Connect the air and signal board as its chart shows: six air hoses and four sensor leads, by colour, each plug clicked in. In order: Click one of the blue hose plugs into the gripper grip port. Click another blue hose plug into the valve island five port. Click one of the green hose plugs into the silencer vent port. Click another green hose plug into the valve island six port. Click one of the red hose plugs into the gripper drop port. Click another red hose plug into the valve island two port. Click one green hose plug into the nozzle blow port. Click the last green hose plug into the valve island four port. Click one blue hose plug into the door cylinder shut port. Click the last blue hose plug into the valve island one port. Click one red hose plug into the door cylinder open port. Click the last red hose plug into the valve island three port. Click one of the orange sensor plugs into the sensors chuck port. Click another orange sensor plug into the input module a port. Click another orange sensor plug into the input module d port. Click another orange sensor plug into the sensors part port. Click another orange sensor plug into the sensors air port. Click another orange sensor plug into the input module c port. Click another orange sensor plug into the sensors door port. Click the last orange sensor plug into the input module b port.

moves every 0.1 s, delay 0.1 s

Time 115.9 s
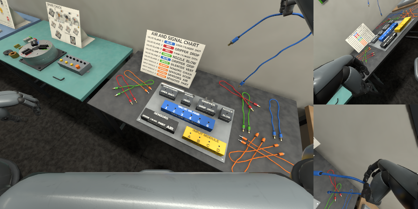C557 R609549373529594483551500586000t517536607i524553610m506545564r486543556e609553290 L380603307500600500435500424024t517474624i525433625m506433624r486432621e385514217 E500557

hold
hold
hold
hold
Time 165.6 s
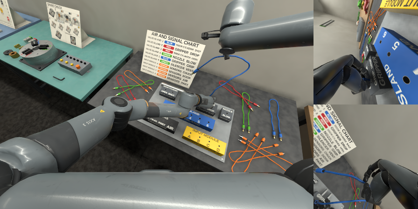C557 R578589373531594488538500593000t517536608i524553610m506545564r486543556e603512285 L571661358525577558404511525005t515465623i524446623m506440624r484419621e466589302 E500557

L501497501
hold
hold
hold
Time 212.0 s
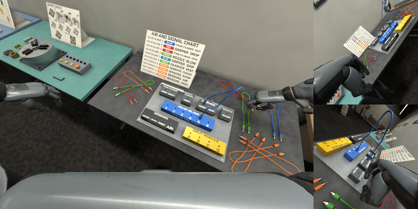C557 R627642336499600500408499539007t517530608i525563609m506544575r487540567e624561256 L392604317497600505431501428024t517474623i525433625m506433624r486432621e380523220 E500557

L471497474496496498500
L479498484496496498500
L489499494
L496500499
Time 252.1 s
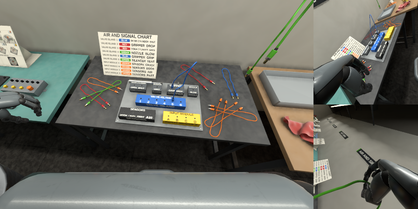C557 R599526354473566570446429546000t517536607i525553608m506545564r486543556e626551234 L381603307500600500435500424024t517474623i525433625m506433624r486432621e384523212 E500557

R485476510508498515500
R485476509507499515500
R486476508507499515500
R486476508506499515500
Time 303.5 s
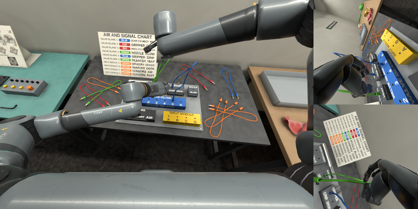C557 R515598387539591514468499595000t516536607i524553608m506545564r486543556e576522309 L498631354500579561401508489029t516476623i526431625m506430624r484418621e396588285 E500557

R525515469501481496500 L495486476502510502500r500505500
R525516470501480497500e539502476 L497493488501506501500r500505500
R525517470502480497500e537504474 Lr500505500
R525516471502481497500 Lr500505500
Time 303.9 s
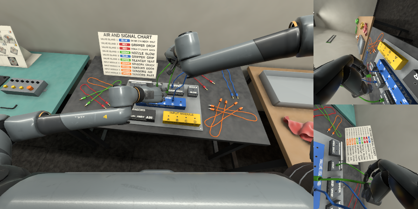C557 R525604374538588528441500581000t516536607i525553608m506545564r486543556e594523300 L496625343507577564400505504029t516476623i526431625m506430624r485424621e388580281 E500557

R525516471502481497500 Lr500505500
R522514473502482498500 Lr500503500
R519513477502485498500
R516512482502488498500
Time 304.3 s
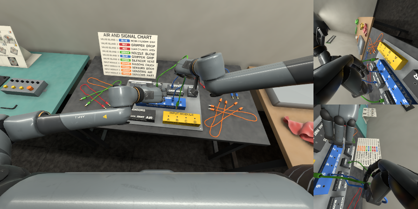C557 R535611361531586542420499561000t516536607i525553608m506545564r486543556e608527287 L496625343507577564400505505029t516476623i526431625m506430624r485430621e387580281 E500557

R512510486501490499500
R509507490500492499500 L500500500
R507505492500494499500
R504503495
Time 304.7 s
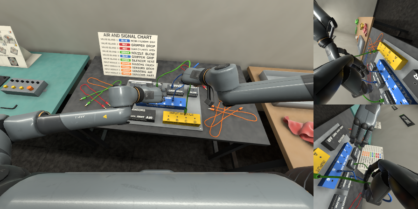C557 R540615355525584548412500547000t516536607i525553608m506545564r486543556e614530278 L496625343507577564400505505029t516476623i526431625m506430624r485430621e388580282 E500557

R501501499500499500500
hold
hold
hold
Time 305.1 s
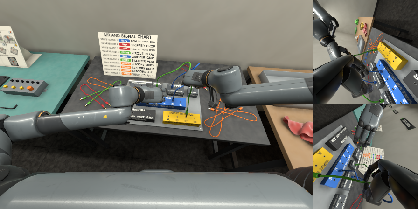C557 R541616354524584549410500544000t516536607i525553608m506545564r486543556e615530277 L496625343507577564400505505029t516476623i526431625m506430624r485430621e388580282 E500557

hold
hold
hold
hold
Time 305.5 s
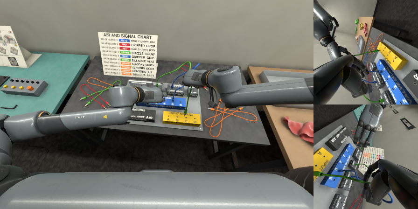C557 R541616354524584549410500544000t516536607i525553608m506545564r486543556e615530277 L496625343507577564400505505029t516476623i526431625m506430624r485430621e388580282 E500557

hold
hold
hold
hold
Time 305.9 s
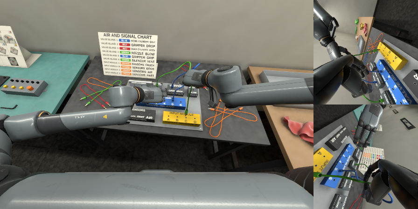C557 R541616354524584549410500544000t516536607i525553608m506545564r486543556e615530277 L496625343507577564400505505029t516476623i526431625m506430624r485430621e388580281 E500557

hold
hold
hold
hold
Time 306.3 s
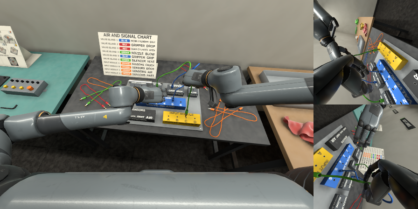C557 R541616354524584549410500544000t516536607i525553608m506545564r486543556e615530277 L496625343507577564400505505029t516476623i526431625m506430624r485430621e388580282 E500557

hold
hold
hold
hold
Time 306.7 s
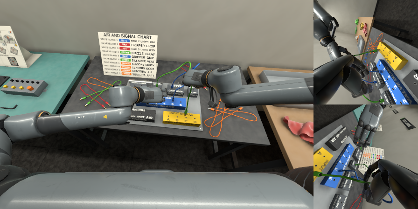C557 R541616354524584549410500544000t516536607i525553608m506545564r486543556e615530277 L496625343507577564400505505029t516476623i526431625m506430624r485430621e388580282 E500557

hold
hold
hold
hold
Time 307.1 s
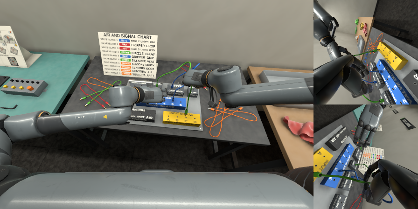C557 R541616354524584549410500544000t516536607i525553608m506545564r486543556e615530277 L496625343507577564400505505029t516476623i526431625m506430624r485430621e388580281 E500557

hold
hold
hold
hold
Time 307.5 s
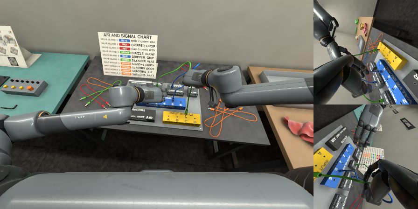C557 R541616354524584549410500544000t516536607i525553608m506545564r486543556e615530277 L496625343507577564400505505029t516476623i526431625m506430624r485430621e388580281 E500557

hold
hold
hold
L516503494496500501500
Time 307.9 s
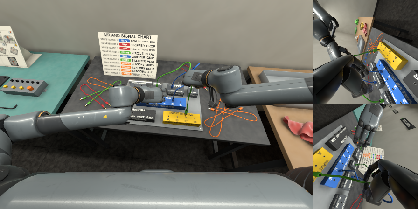C557 R541616354524584549410500544000t516536607i525553608m506545564r486543556e615530277 L496625343507577564400505504029t516476623i526431625m506430624r485430621e388580282 E500557

L532506487492500501500
R501500500 L539506485491500501500
L540506485491500502500
L539507485491500502500
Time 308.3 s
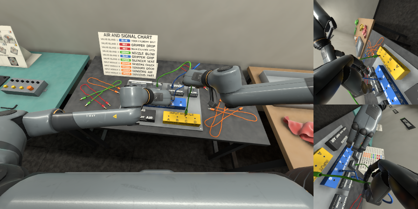C557 R541616354524584549410500544000t516536607i525553608m506545564r486543556e615530277 L507627339506582556400505504029t516476623i526431625m506430624r485430621e396585288 E500557

L537507485490500501500
L536507486491500501500
L535508487492500501500
L531511491493501501500
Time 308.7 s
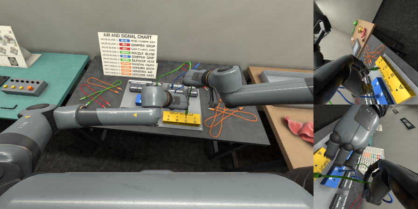C557 R541616354524584549410500544000t516536607i525553608m506545564r486543556e615530277 L524631332503590544400502503029t516476623i526431625m506430624r485430621e411590296 E500557

L525514496495501501500
L519517502
L514519506499500499500
L509517506
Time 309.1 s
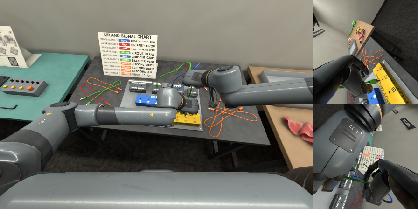C557 R541616354524584549410500544000t516536607i525553608m506545564r486543556e615530277 L535637330502593537400500504029t516476623i526431625m506430624r485430621e423593300 E500557

L507513504
L504507503
L501502501
hold
